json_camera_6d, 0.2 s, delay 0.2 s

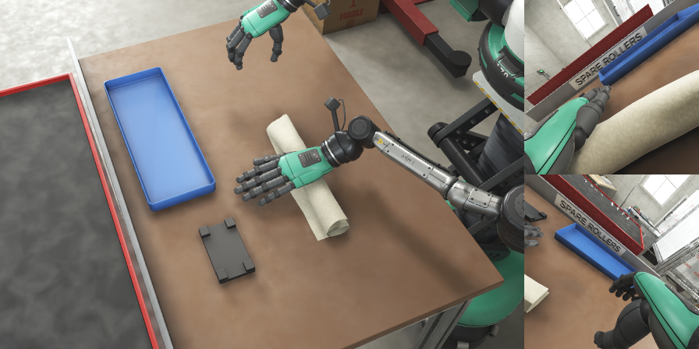R -13 -252 1253, -12 64 76, -92 22 -32, 69, tips 15 5 124, 21 89 125, 4 89 125, -13 89 122, -27 89 109. L 37 29 1208, -33 60 72, 89 -5 45, 29, tips 53 -105 74, 27 -143 97, 4 -154 102, -18 -145 97, -40 -123 85. Base. Camera 948, 0 -61 -79
{"right": {"position": [-0.013, -0.252, 1.253], "rotation": [0.373, 0.737, -0.564, -0.921, 0.218, -0.323], "gripper": 0.069, "thumb": [0.015, 0.005, 0.124], "index": [0.021, 0.089, 0.125], "middle": [0.004, 0.089, 0.125], "ring": [-0.013, 0.089, 0.122], "little": [-0.027, 0.089, 0.109]}, "left": {"position": [0.037, 0.029, 1.208], "rotation": [-0.306, -0.795, 0.523, 0.893, -0.048, 0.448], "gripper": 0.029, "thumb": [0.053, -0.105, 0.074], "index": [0.027, -0.143, 0.097], "middle": [0.004, -0.154, 0.102], "ring": [-0.018, -0.145, 0.097], "little": [-0.040, -0.123, 0.085]}, "base": [0.000, 0.000, 0.000]}

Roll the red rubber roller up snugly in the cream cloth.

{"right": {"position": [-0.013, -0.251, 1.254], "rotation": [0.373, 0.736, -0.565, -0.921, 0.219, -0.322], "gripper": 0.069, "thumb": [0.015, 0.005, 0.124], "index": [0.021, 0.089, 0.125], "middle": [0.004, 0.089, 0.125], "ring": [-0.013, 0.089, 0.122], "little": [-0.027, 0.091, 0.108]}, "left": {"position": [0.034, 0.033, 1.211], "rotation": [-0.305, -0.794, 0.525, 0.889, -0.040, 0.456], "gripper": 0.031, "thumb": [0.058, -0.103, 0.074], "index": [0.027, -0.143, 0.097], "middle": [0.004, -0.154, 0.102], "ring": [-0.018, -0.144, 0.098], "little": [-0.040, -0.122, 0.086]}, "base": [0.000, 0.000, 0.000]}
